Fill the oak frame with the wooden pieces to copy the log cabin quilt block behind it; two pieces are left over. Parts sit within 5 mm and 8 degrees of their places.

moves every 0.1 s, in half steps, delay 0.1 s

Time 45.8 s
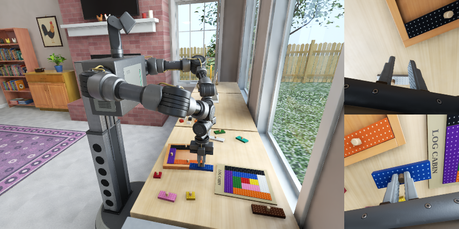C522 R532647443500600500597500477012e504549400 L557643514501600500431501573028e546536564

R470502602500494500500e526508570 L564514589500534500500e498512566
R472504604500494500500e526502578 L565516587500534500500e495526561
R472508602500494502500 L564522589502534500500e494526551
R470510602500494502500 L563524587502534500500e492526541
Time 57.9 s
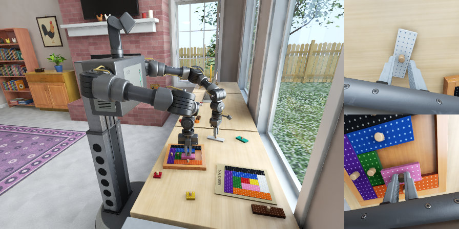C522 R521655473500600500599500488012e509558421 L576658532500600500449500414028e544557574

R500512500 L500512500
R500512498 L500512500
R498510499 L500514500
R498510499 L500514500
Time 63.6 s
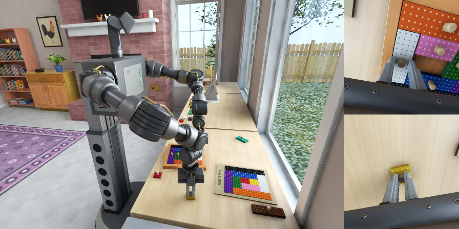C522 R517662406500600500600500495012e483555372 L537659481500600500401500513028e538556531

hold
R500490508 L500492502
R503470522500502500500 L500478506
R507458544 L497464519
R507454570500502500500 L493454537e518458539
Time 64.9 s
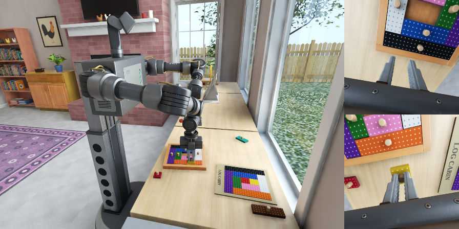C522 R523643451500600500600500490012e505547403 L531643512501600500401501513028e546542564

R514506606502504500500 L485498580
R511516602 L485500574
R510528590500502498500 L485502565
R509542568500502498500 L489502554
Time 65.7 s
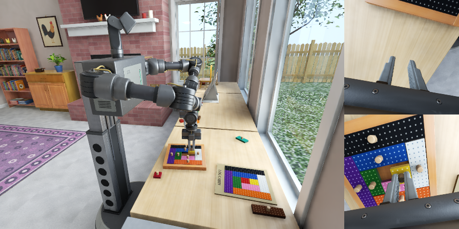C522 R527654482500600500599500487012e510558431 L526642537500600500401500513028e544542587

hold
hold
R500502500
R500504500
R498506499
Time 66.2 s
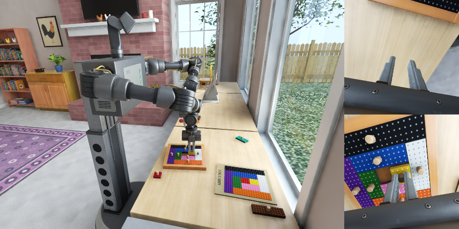C522 R527655482501600500599500487012e510558431 L526642537500600500401500513028e544542587

R498508499500498500500
R500512500
R500512500
R500512500
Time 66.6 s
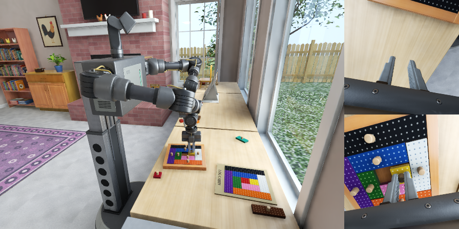C522 R527656482500600500599500488012e510560431 L526642537500600500401500513028e544542587

R502512500
R502514501e500502506
Re501496506
R500506500
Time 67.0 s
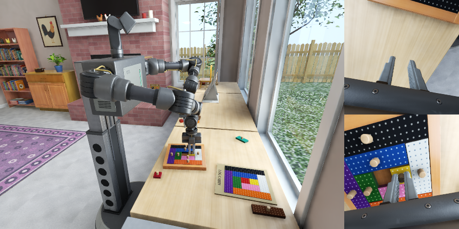C522 R527659482500600500599500488012e510560432 L526642537500600500401500513028e544542587

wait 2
R500502498500500500516
hold
R500502500
hold
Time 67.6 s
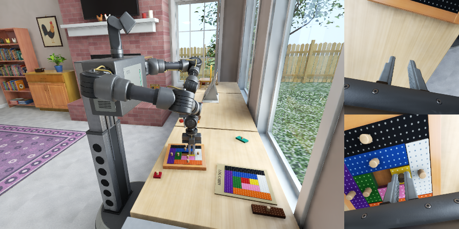C522 R527659482500600500599500488012e510560432 L526642537500600500401500513028e544542587

hold
hold
hold
R498488499
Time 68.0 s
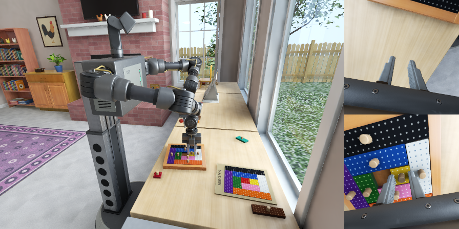C522 R527659482500600500599500488028e510560432 L526642537500600500401500513028e544542587

R492466494
R477450481
R454446464500502500500
R437452448
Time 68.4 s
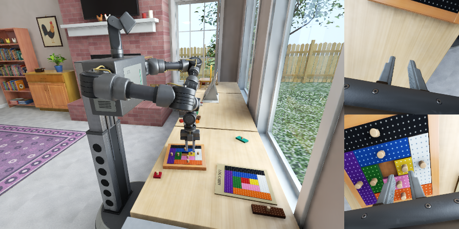C522 R522649478501600500599499488028e510554424 L526642538500600500401500513028e544542587

R425466438e491470430
R420482437500502502500e491460438
R416494435e487470441 L500502500
R416504435499502502500
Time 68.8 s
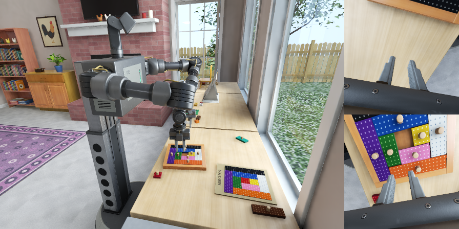C522 R505644464501600500599499487028e508548410 L526642537500600500401500513028e544542587

R416512435
R418520434500502500500
R420526437500502500500
R428534444500502502500
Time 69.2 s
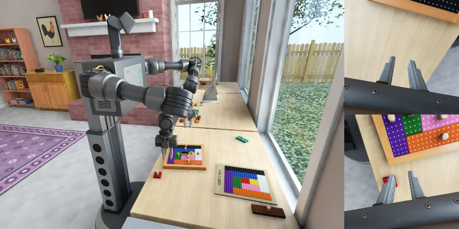C522 R486647450501600500599499485028e502553398 L526642537500600500401500513028e544542587

R441538455
R459538469
R477536483e477538481
R492526492498502500500e485528491
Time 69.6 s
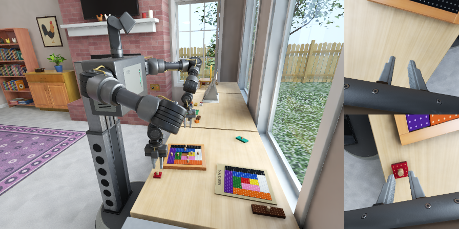C522 R477655443500600500599500485028e496562390 L526642537500600500401500513028e544542587

Re495512497
R500504500500500500500
hold
hold
R500510502
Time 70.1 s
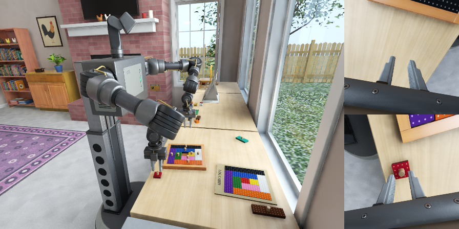C522 R477656443500600500599500484028e495564389 L526642537500600500401500513028e544542587

R500522502
R500528500
R500528500
R500520500
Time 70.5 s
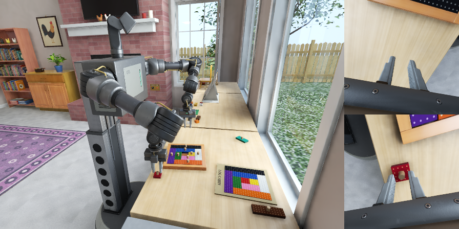C522 R477660443500600500599500484028e493568389 L526642537500600500401500513028e544542587

hold
hold
R500502500500500500472
hold
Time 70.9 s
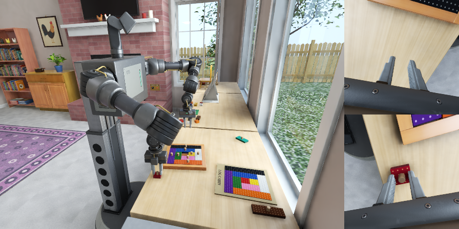C522 R477662443500600500599500484028e492569389 L526642537500600500401500513028e544542587

hold
hold
hold
R505488505
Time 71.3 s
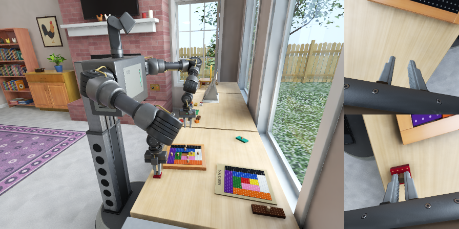C522 R477662443500600500599500484012e492569389 L526642537500600500401500513028e544542587

R511466512
R528452528
R548448550500498500500e547442556
R564454565
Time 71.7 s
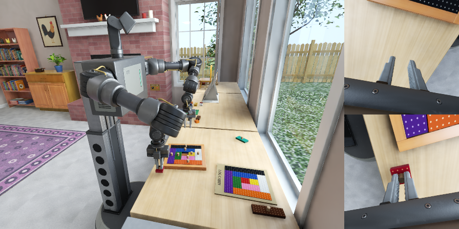C522 R483652449500600500599500485012e500560396 L526642537500600500401500513028e544542587

R572464573
R575474578500498500500
R575484578
R575496576
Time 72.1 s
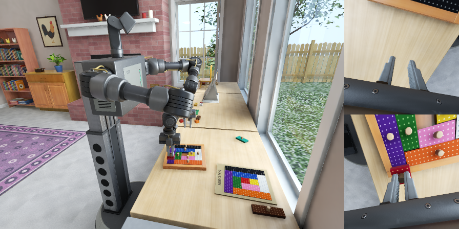C522 R499646465500600500599500486012e507553411 L526642537500600500401500513028e544542587

R577506578501498498500e519494578
R569520571
R556532558500498500500
R539538540
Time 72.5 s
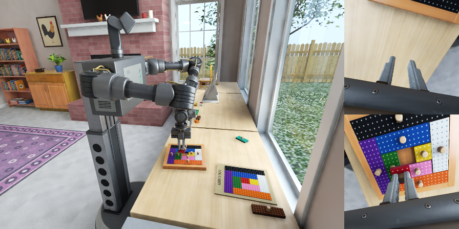C522 R514649481499600500599501487012e511554427 L526642537500600500401500513028e544542587

R519538518
R507528504
R502514500
R500504500
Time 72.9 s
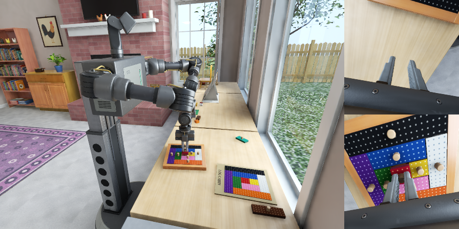C522 R517655483500600500599500487012e510558430 L526642537500600500401500513028e544542587

hold
hold
R498504499
R498506499500498500500
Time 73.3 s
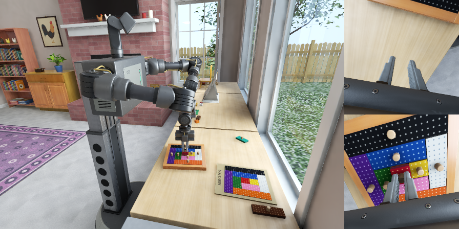C522 R517655483500600500599500487012e510558430 L526642537500600500401500513028e544542587

R498508499
R500512500
R500514500
R498512500
